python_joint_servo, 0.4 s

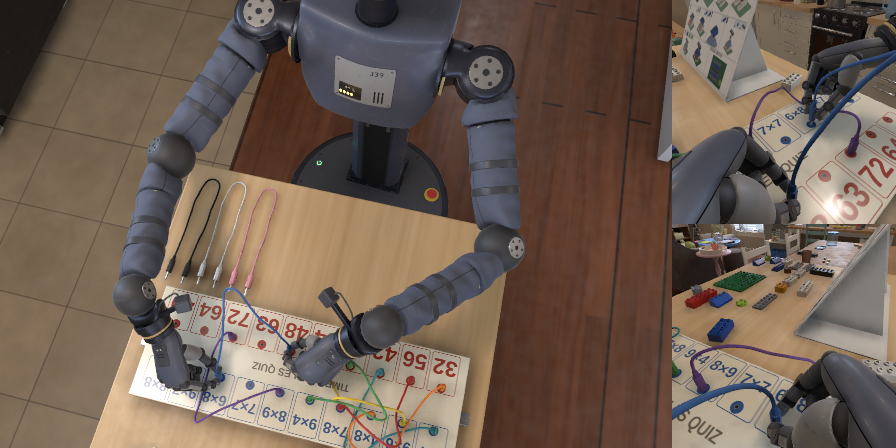R joints 72 20 -45 49 79 -64 12, 739 -100 67, -14 57 -81, 97 24 0, 0, tips 15 36 124, 16 58 125, 7 44 64, -10 43 57, -22 41 52. L joints 64 24 -49 77 73 -63 32, 652 22 66, -18 -56 -81, -95 31 0, 0, tips 14 -36 124, 16 -57 126, 7 -45 64, -10 -43 57, -22 -41 51. Torso joints 646. Base. Camera 842 189 1291, -35 -13 -93, -31 95 -1
right.servo_j([1.248, 0.343, -0.789, 0.858, 1.388, -1.110, 0.216])
right.gripper.move(0.000)
right.move_thumb(0.015, 0.036, 0.124)
right.move_index(0.016, 0.058, 0.125)
right.move_middle(0.007, 0.044, 0.064)
right.move_ring(-0.010, 0.043, 0.057)
right.move_little(-0.022, 0.041, 0.052)
left.servo_j([1.119, 0.417, -0.854, 1.351, 1.271, -1.107, 0.564])
left.gripper.move(0.000)
left.move_thumb(0.014, -0.036, 0.124)
left.move_index(0.016, -0.057, 0.126)
left.move_middle(0.007, -0.045, 0.064)
left.move_ring(-0.010, -0.043, 0.057)
left.move_little(-0.022, -0.041, 0.051)
torso.move(0.646)
base.move(0.000, 0.000, 0.000)

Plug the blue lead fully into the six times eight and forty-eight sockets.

right.servo_j([1.245, 0.340, -0.789, 0.852, 1.387, -1.107, 0.210])
right.move_thumb(0.017, 0.054, 0.118)
right.move_index(0.019, 0.041, 0.119)
right.move_middle(0.007, 0.045, 0.064)
right.move_ring(-0.011, 0.043, 0.056)
right.move_little(-0.022, 0.042, 0.052)
left.servo_j([1.118, 0.419, -0.865, 1.348, 1.274, -1.096, 0.565])
left.move_thumb(0.016, -0.054, 0.118)
left.move_index(0.019, -0.038, 0.119)
left.move_middle(0.006, -0.045, 0.064)
left.move_ring(-0.010, -0.043, 0.056)
left.move_little(-0.022, -0.042, 0.051)
torso.move(0.645)
